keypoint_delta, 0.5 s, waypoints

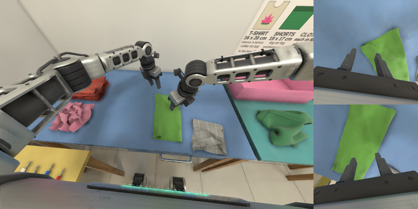R 95 391 300, -9 98 19, 84 -3 54, 48. L -9 411 466, 24 97 1, 73 -17 -67, 47. Base. Head 5 52. Camera 1277, 0 79 62, 100 0 0

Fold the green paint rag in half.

R542498563491496471462501504 L521495506466507475498499502
